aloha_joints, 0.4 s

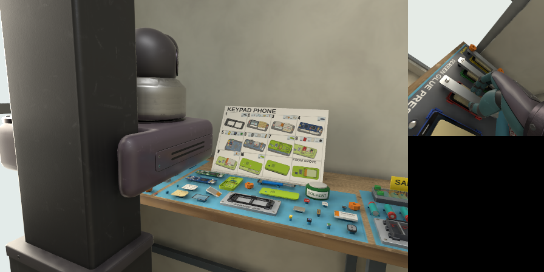R joints -30 78 41 62 -23 23 -39, 420 569 847, 0 0 -100, -2 100 0, 22, tips 14 26 125, 24 64 126, 6 64 126, -10 43 56, -22 42 51. Torso joints 766. Base. Camera -334 -307 1130, 89 43 -17, 44 -90 2
[-0.530, 1.370, 0.712, 1.074, -0.406, 0.393, -0.682, 0.23, 0.014, 0.026, 0.125, 0.024, 0.064, 0.126, 0.006, 0.064, 0.126, -0.010, 0.043, 0.056, -0.022, 0.042, 0.051, 0.766, 0.000, 0.000, 0.000]

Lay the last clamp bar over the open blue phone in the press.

[-0.513, 1.151, 0.576, 1.325, -0.351, 0.243, -0.457, 0.33, 0.015, 0.023, 0.125, 0.024, 0.070, 0.126, 0.006, 0.070, 0.126, -0.010, 0.041, 0.062, -0.022, 0.041, 0.055, 0.766, 0.000, 0.000, 0.000]
